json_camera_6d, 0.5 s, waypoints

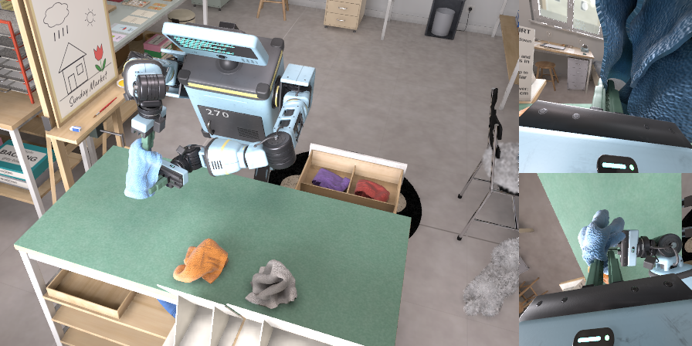R -336 -84 1454, -20 72 67, 39 -57 72, 10. L -343 50 1518, -54 50 -68, -84 -37 40, 3. Base. Camera 2019, 4 -78 -63
{"right": {"position": [-0.336, -0.084, 1.454], "rotation": [-0.899, -0.403, 0.170, 0.391, -0.567, 0.724], "gripper": 0.010}, "left": {"position": [-0.343, 0.050, 1.518], "rotation": [0.049, -0.785, -0.618, -0.838, -0.369, 0.402], "gripper": 0.003}, "base": [0.000, 0.000, 0.000]}

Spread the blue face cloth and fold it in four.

{"right": {"position": [-0.336, -0.084, 1.453], "rotation": [-0.904, -0.397, 0.159, 0.379, -0.571, 0.729], "gripper": 0.033}, "left": {"position": [-0.343, 0.050, 1.518], "rotation": [0.055, -0.782, -0.621, -0.835, -0.377, 0.400], "gripper": 0.000}, "base": [0.000, 0.000, 0.000]}
